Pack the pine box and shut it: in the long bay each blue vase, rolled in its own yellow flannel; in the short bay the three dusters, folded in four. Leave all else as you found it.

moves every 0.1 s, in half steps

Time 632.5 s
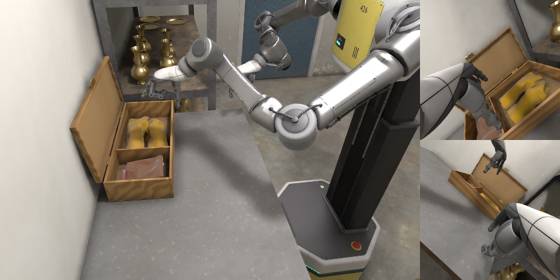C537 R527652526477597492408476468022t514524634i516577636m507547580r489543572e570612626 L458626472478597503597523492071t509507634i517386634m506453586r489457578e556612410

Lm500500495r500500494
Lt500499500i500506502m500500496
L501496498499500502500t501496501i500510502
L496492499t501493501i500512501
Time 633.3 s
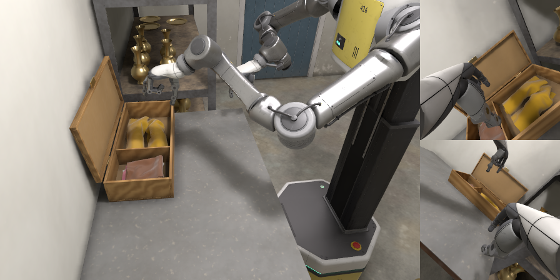C537 R527652526477597492408476468022t514524634i516577636m507547580r489543572e570612626 L455622471472596503596528493051t511497634i517407635m506453581r489457572e555610411

L475472499500498513500t502489500i500511500
L476474497500498513500t502489500i500511500
L476474497500498513500t502489500i500511500
L473474498500498515500t502490500i500505500
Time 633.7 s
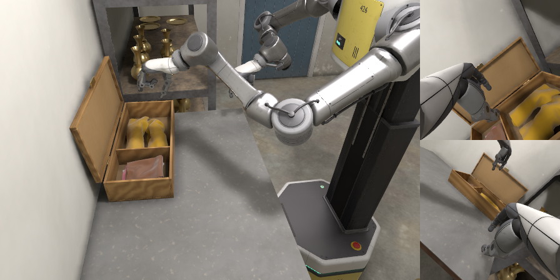C537 R527652526477597492408476468022t514524634i516577636m507547580r489543572e570612626 L448617471464593502593536494031t513484634i517420635m506453580r489457572e553609413

L473474498500498515500t501492500i499505500
L474476496500496513500t501493500
L472478496502496513500t499500500i500506499m500500499r500500499
L471480498502498513500i500501500m500499500
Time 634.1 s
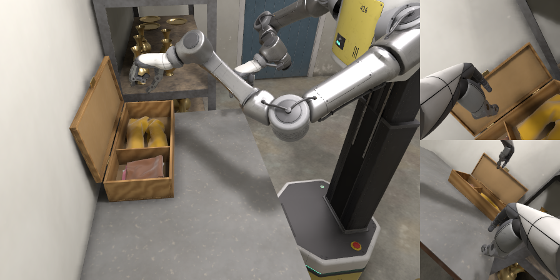C537 R527652526477597492408476468022t514524634i516577636m507547580r489543572e570612626 L442612471455589501589545497020t514475634i516425635m506454580r489457572e551608415

L473480498500498513500t500499500i500501500
L474482496500498515500t500496500i500502500e490490512
L472484496500498515500t501488498i501511498m500500498r500499498
L470484495500498513500t500499500i499500500m500500501r500500501
